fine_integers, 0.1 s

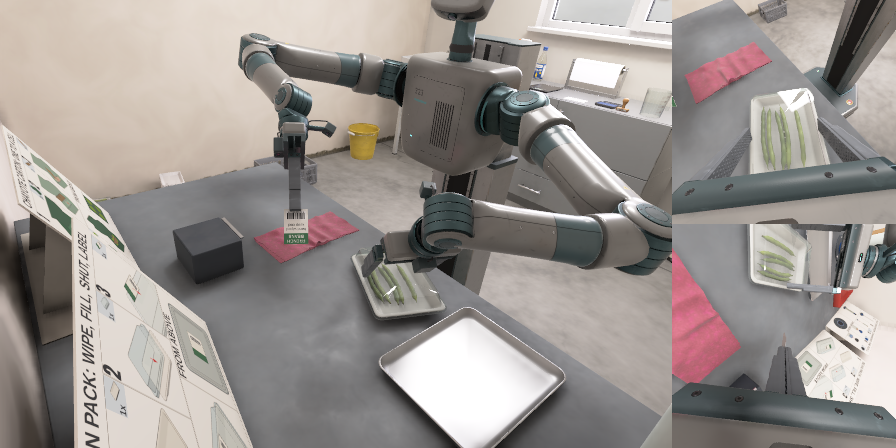R 645 111 146, 38 66 -64, 32 56 77, 0. L 516 301 54, -25 -56 -79, -91 40 0, 122. Base. Camera 1045 778 567, -52 -68 -51, -81 59 4
64527,11057,14585,6926,25734,12000,27,51602,30123,5376,13906,-21353,4774,12206,0,0,0

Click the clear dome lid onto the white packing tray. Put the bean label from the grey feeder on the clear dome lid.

63299,12622,14384,6826,25803,12014,0,51569,30058,5361,13904,-21355,4769,12800,-5,4,1
